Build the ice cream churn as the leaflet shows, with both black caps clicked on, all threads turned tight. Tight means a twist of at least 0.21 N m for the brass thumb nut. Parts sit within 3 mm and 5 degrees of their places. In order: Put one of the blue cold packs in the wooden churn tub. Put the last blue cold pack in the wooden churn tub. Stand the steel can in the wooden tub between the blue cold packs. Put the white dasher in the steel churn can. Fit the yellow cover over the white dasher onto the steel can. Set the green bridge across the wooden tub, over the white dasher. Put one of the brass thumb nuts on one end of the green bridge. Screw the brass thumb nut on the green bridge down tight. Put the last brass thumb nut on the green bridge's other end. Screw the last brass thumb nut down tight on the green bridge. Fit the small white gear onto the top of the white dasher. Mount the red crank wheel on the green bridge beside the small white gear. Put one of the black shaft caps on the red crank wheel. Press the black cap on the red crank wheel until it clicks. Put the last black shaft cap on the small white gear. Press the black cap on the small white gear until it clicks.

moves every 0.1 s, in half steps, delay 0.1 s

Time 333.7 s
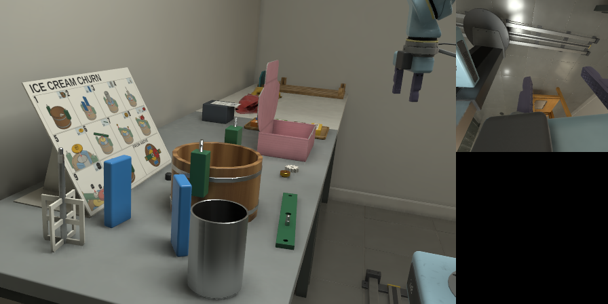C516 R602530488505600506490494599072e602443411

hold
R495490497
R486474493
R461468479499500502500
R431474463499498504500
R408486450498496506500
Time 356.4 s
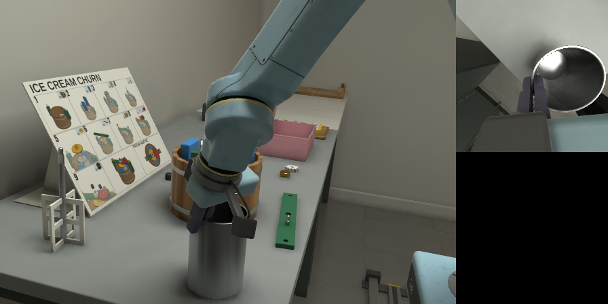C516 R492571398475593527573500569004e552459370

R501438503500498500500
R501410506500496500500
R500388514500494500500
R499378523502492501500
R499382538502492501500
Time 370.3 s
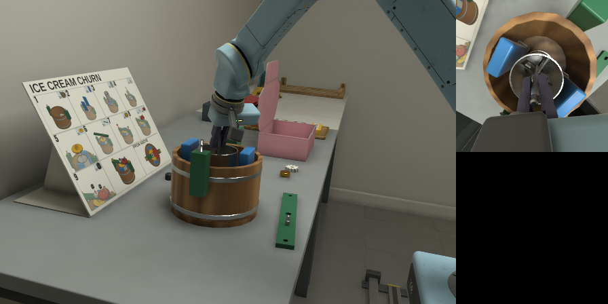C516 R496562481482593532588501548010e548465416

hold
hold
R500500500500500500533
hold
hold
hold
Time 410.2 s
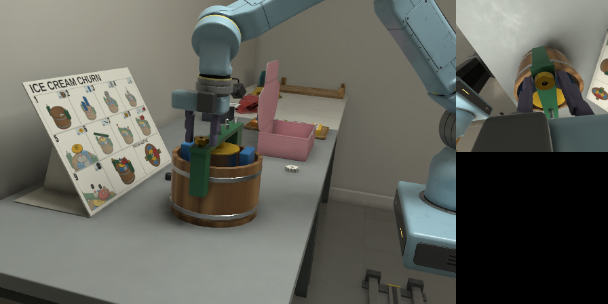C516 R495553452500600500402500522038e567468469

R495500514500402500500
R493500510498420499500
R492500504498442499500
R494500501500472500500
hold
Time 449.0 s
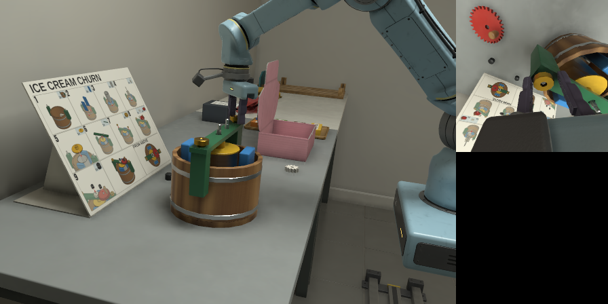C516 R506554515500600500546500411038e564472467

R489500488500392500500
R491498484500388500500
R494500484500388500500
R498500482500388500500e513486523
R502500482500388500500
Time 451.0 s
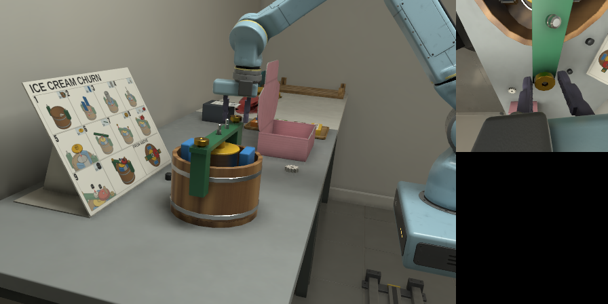C516 R512554511500600500400500499038e581460502

R493500507500452500500
hold
hold
hold
R500500500500500500485
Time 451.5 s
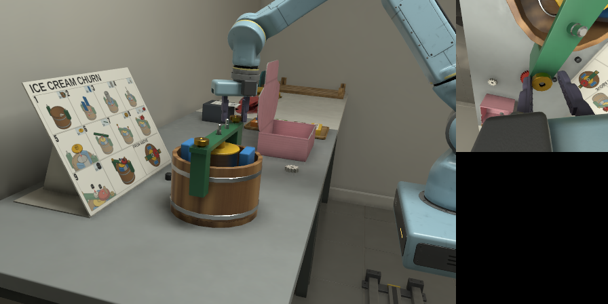C516 R511554512499600500405499470038e581461505

R498500499
R498500499500504500500
R498500499498510499500
R499500497500530500493
R500500493500552500500
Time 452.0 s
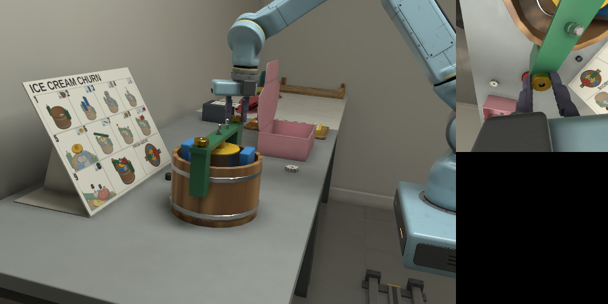C516 R511554512500600500403500476027e580461505

R500500490500578500504
R498500489500598500500
R496500488500606500500
R495500489500608500500
R491500492500612500500
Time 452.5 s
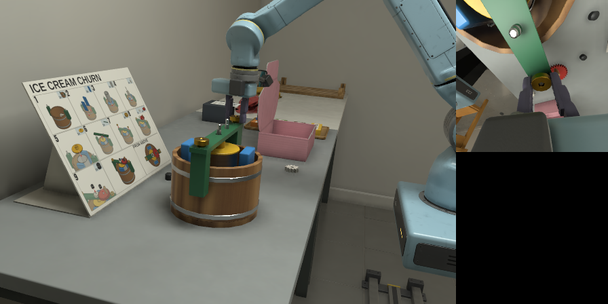C516 R510554509500600500417500556027e579460498

R490500493500612500500
R489500495500612500500
R489500498500612500500
R488500499500612500500
R489500502500612500500
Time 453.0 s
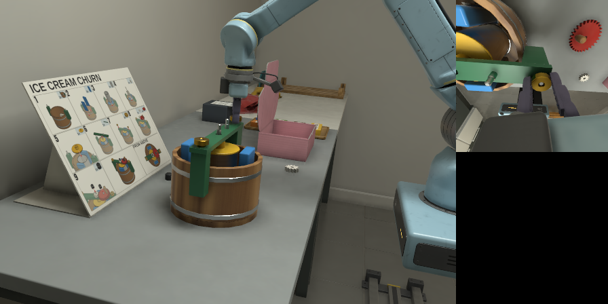C516 R507554508500600500509500600027e575461489

R489500505500612500500e480512462
R493500507500612500500
R494500508500612500500
R496500509500610500500
R498500511500612500500
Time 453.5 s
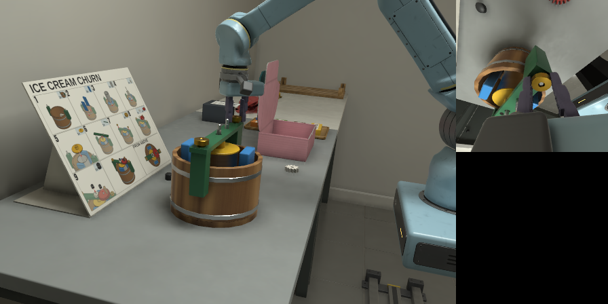C516 R504554510500600500591500541027e570465480

R500500510500612500500
R502500511500610500500
R505500511500610500500
R508500510500612500500
R510500507500610500500
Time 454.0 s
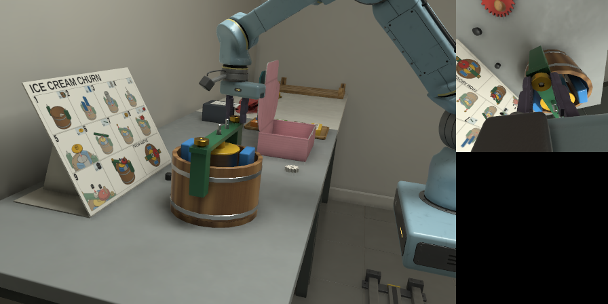C516 R505554513500600500580500441027e566469472

R509500504500590500500
R506500502500566500500
R503500499500538500500
hold
hold
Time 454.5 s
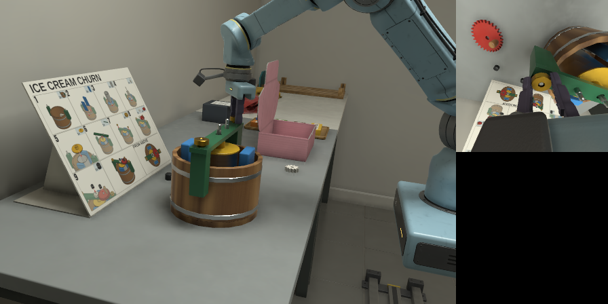C516 R507554514500600499529499404027e563473465

R498500499500498500511
hold
hold
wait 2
R499502502500498500500
R498502503500492500500
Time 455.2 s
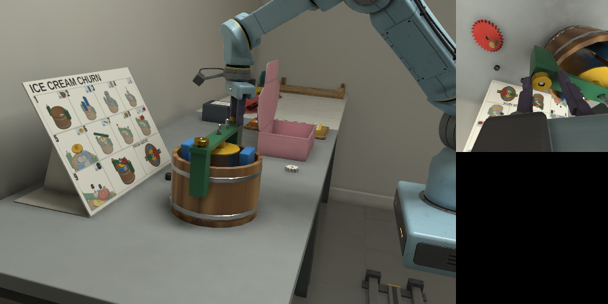C516 R506554514500600500529500404038e563473465

R495500504500472500500
R492498502500446500500
R488500497500418500500
R487500491500396500500e510486528
R490500486500386500500
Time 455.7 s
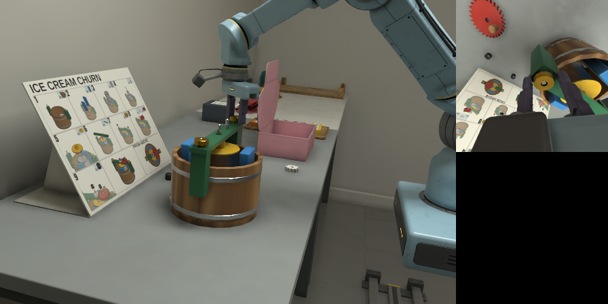C516 R505554514500600500564500423038e564471470

R492500483500384500500
R497500483500384500500
R500500483500386500500
R505500482500386500500
R510498482500384500500
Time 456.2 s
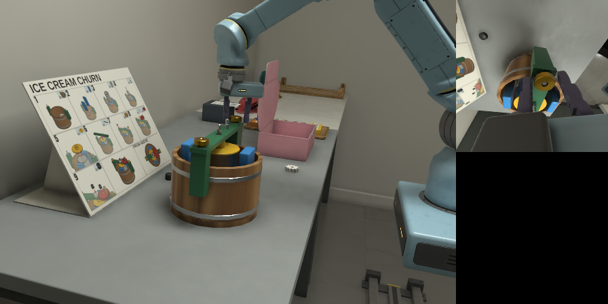C516 R503555510500600499598501521038e568466478

R512500486501384498500
R513500487501386498500
R516500491500386500500
R519500496500386500500
R517500500500388500500
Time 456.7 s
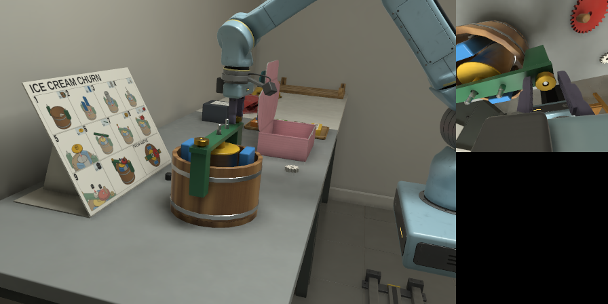C516 R506554506500600500525500597038e574462487

R516500501500390500500
R516500508500388500500
R514500512500390500500
R511500512500392500500e513496528
R510500514500390500500
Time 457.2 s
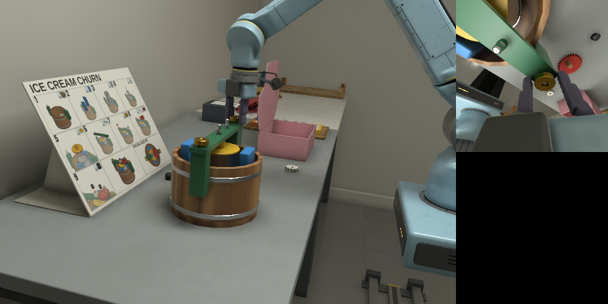C516 R510554508500600500435500576038e579460496

R506500516500390500500
R502500518500394500500
R499500516500396500500
R495500514501396498500
R491500513501400498500
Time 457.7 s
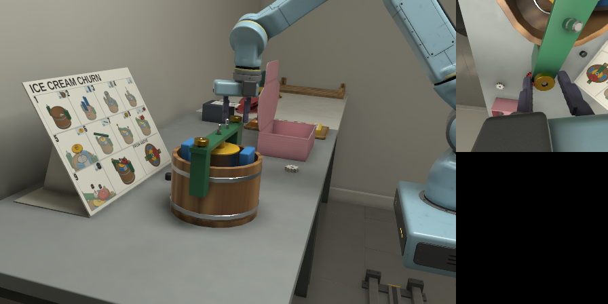C516 R512554512499600500403499474038e581460505

R490500508498418499500
R491500503498442499500
R494500501500472500500
R498500499
hold
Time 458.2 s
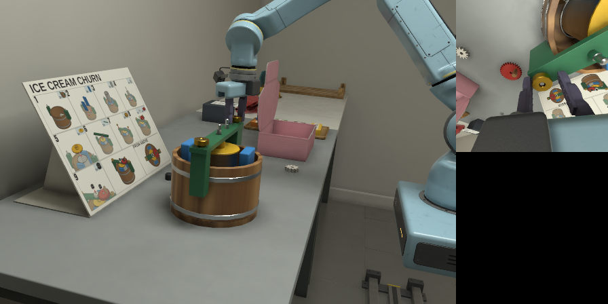C516 R510554514500600500439500421038e581463512

hold
R498500499500500500500
R498500499500500500485
hold
hold
R498500499500502500500
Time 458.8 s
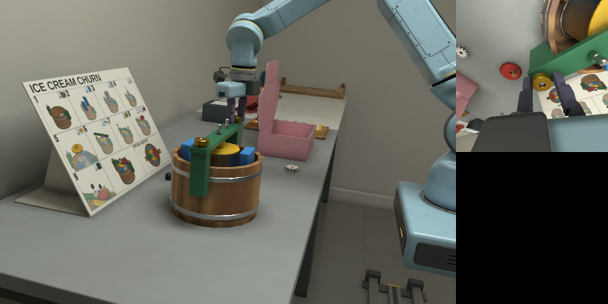C516 R510554514500600500439500421029e581463512

R499500497500506500500
R501500496500524500500
R502500494500546500490
R503500492500574500500
R503500488500596500500
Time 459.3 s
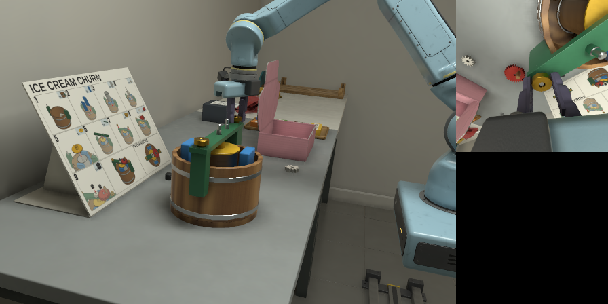C516 R510554513500600500425500434028e581462510

R502500487500606500500
R499500487500610500500
R497500486502612501500
R496500488502612501500
R493500488500612500500
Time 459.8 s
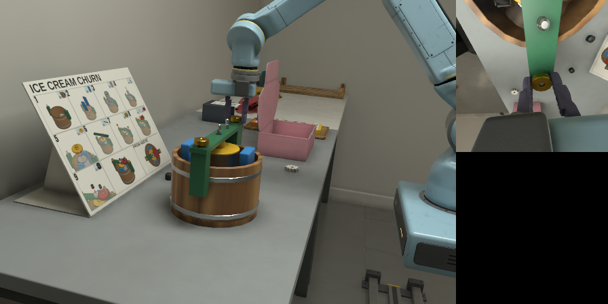C516 R511554510500600500403500524028e579460501

R491500492500612500500
R490500493500612500500e486504459
R489500495502612501500
R488500497500616500500
R487500501500616500500
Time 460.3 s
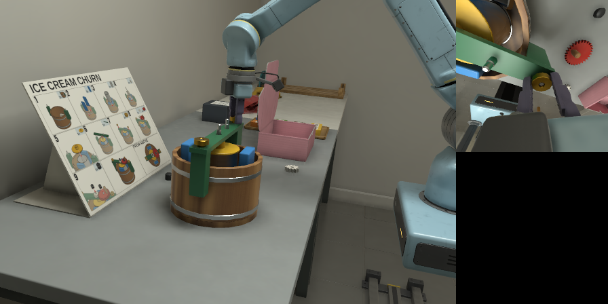C516 R508554508500600500474500597028e576461491

R488500504500614500500
R489500505500614500500
R492500509500616500500
R493500510500616500500
R495500511500616500500
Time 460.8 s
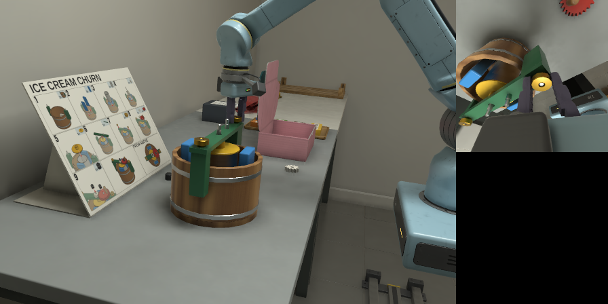C516 R505554509500600499574501567027e571464483

R499500512500614500500
R501500513500616500500
R504500512500616500500e481520460
R506500509500606500500
R506500506500586500500
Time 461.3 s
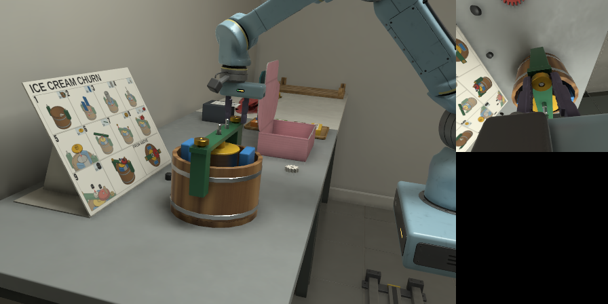C516 R504555512500600500597500475027e567468473

R508500506500560500490
R508500503498530499490
R504500501498510499490
R503500499500502500500
R503500499
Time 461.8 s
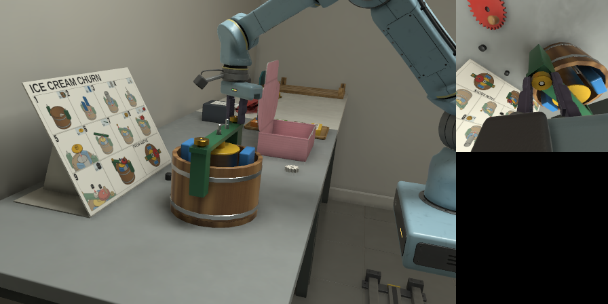C516 R505555513500600499568500427028e565471469

hold
hold
R508500503500546500500
R513502506500594500500
R513502502500606500500
R512502501500594500500
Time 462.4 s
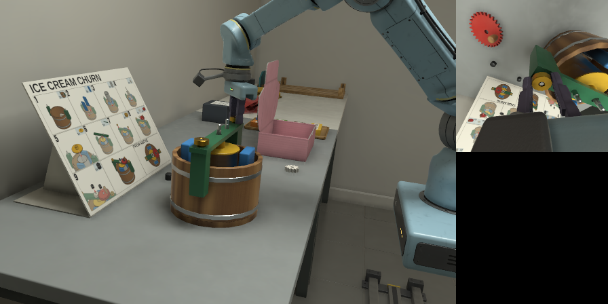C516 R506555514499600500531500405029e564472466

R509502497498560499490
R505502496498522499490
R501502498500504500490
hold
hold
hold
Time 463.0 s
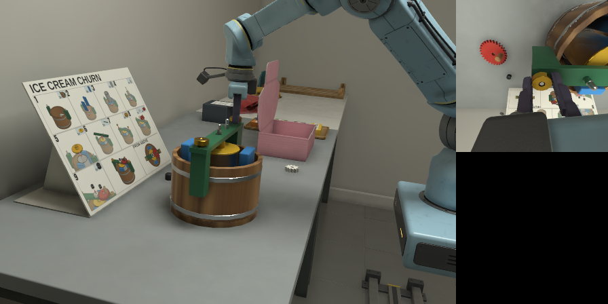C516 R508555515499600499495499400028e562475461

hold
R499502497500500500522
hold
hold
hold
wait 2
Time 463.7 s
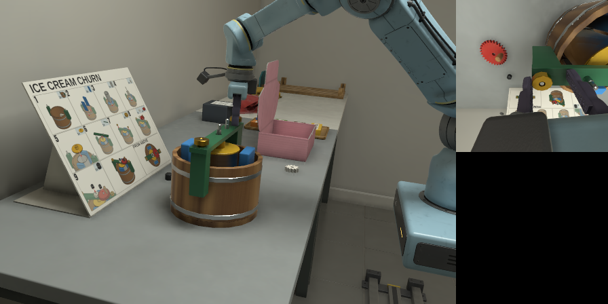C516 R508555515499600500494500400050e562475461

R501490498
R502470501
R518454520499496502500
R546454550499494504500
R568470578500492510500
R579486590501490513500
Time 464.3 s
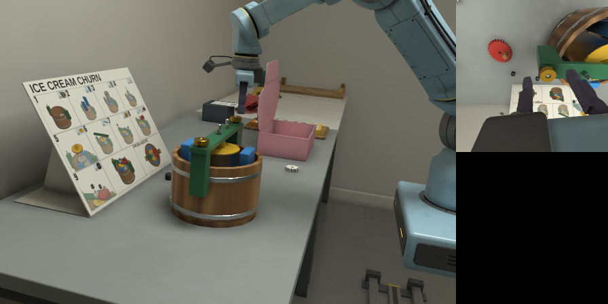C516 R512547520498600499497499400050e567470464

R584498593500488514500
R586504594499486516500
R586516594499486516500
R582534589499488516500
R572560580499488516500e506504584
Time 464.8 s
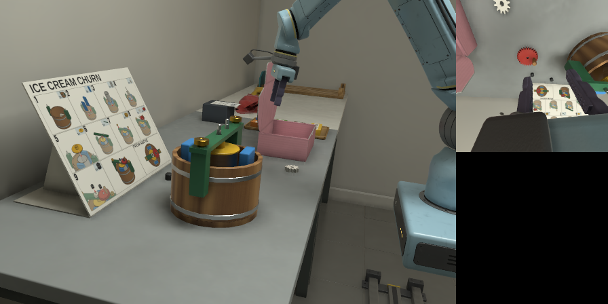C516 R535546545483599498509499400050e578459483

R559584566499486516500
R544606549499486516500
R531618536496486517500
R520618521497488515500
R511612512498492511500
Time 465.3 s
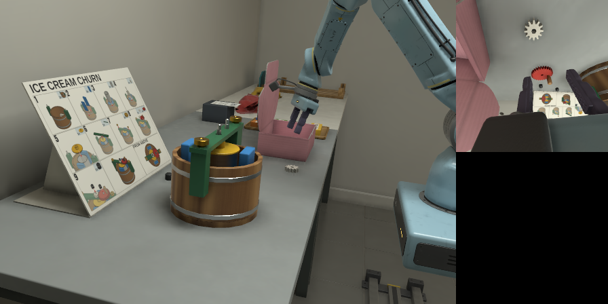C516 R549567561470595494519500402050e576465509

R505590503498494506500
R502562501
R500534500
R500514500
R500504500
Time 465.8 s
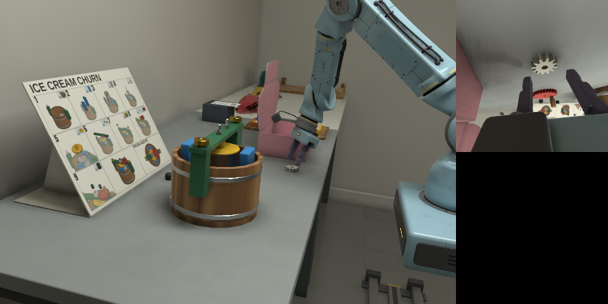C516 R551592563464593490525500403050e570477523

hold
hold
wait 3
R501516498e491512503
R499530497e484522509
R499526494e488516507
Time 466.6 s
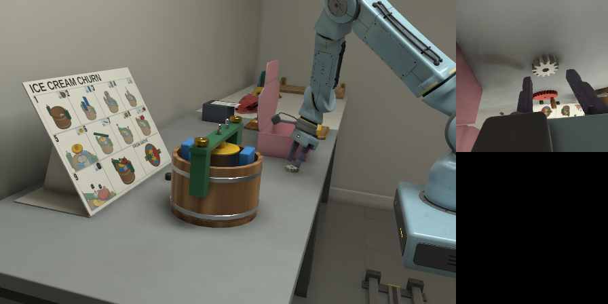C516 R551594563464593490525500403050e569479523

R503512492e496506502
hold
hold
R500500500502500501500
R500500500
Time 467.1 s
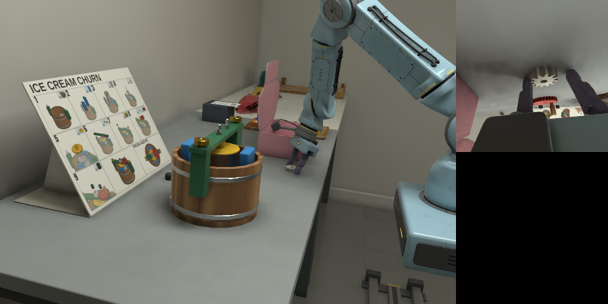C516 R551598562464593490525500403050e568481524

hold
R500500500500500500476
hold
hold
hold
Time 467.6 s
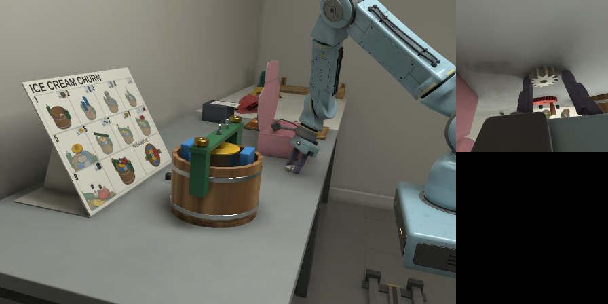C516 R551598562463593491525500403038e568481524

hold
hold
R499496502
R500478500500500500490
R500456500
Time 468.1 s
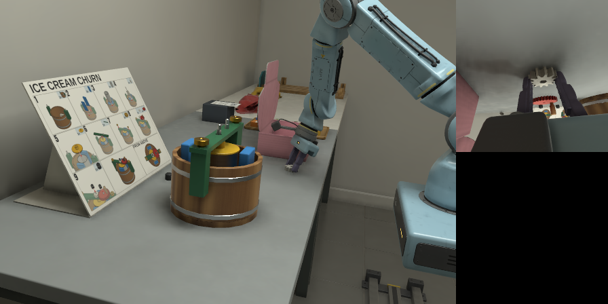C516 R551597562463593491525500403033e568481524

R499428497
R498404496500498500500
R492390490500496500500
R487382484500494500500
R478386468498494499500
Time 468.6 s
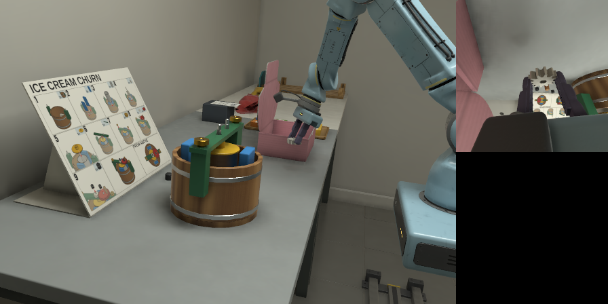C516 R550573561463593490527501404032e577466514

R471392457498494499500
R459402443500492500500
R449416432500492500500
R440434418500492500500
R433450409500492500500
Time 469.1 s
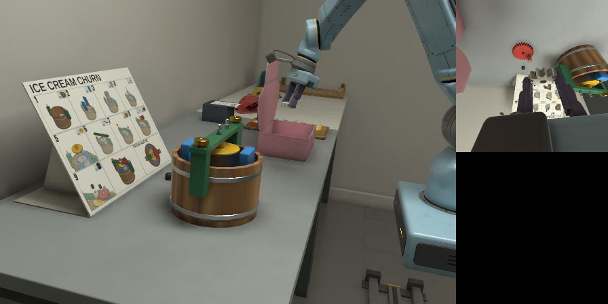C516 R540546546465593487534500406032e590453495

R430468404499492502500
R430482404499492502500
R429490399500492500500
R429496399500492500500
R427500400500492500500
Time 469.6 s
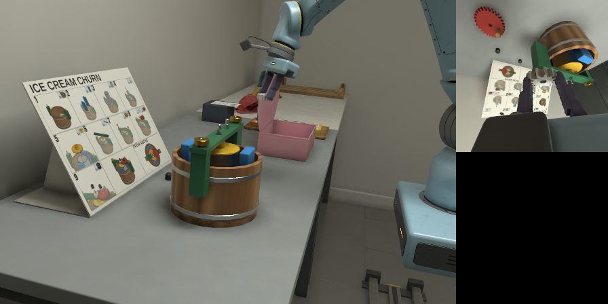C516 R523539521466593485540500408032e592450481

R427500400500492500500e471518449
R429500399500492500500e470520448
R431504402499492502500e469522453
R437514414e468526459
R447524428502496501500e467526466
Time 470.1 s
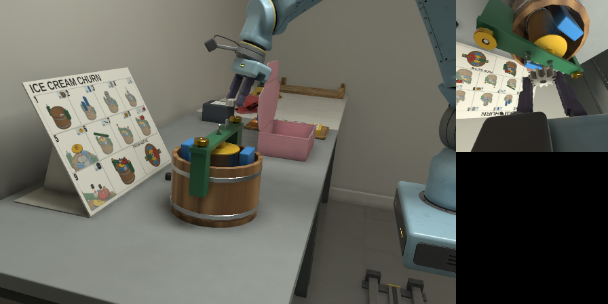C516 R501540491467593482547500412032e584455468

R467530456e474522478
R488532482
R498520496
R500506500
hold
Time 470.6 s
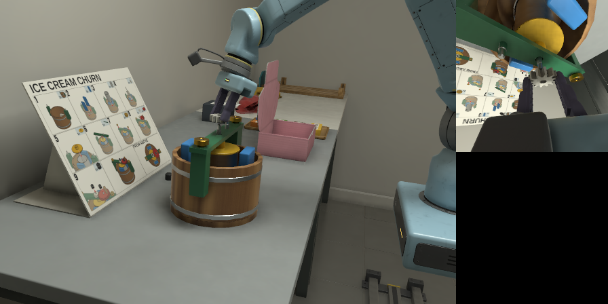C516 R495546483467593482548500412032e578461463

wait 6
R500504500
R500508500
R500514500
R502518501
R502522501
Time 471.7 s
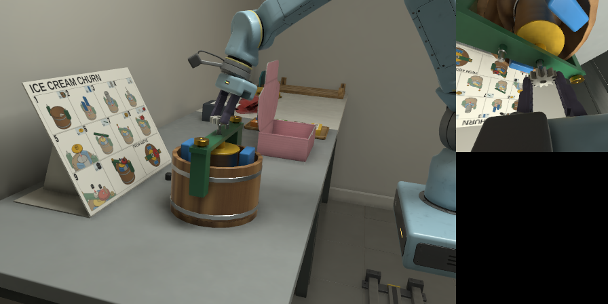C516 R495548483467593482548500412032e577461463

R500522500
R498520499
R500516500
R500510500
hold
